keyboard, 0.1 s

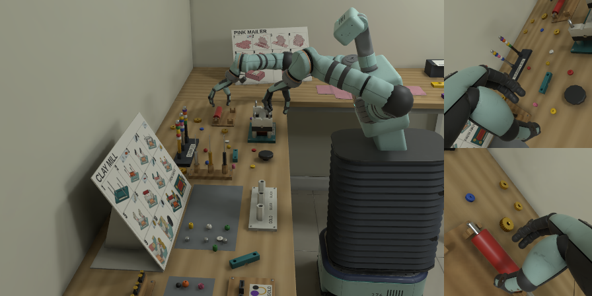R -23 709 1947, 0 100 -1, -100 0 -3, 50, tips 12 8 104, 20 70 105, 5 70 105. L 170 556 1459, 1 100 0, 86 -1 -52, 40, tips 13 -13 105, 20 -65 105, 5 -65 105. Base. Camera 783, -1 43 90, 100 2 0

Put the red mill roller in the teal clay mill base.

R> a4 f3 w4 e2
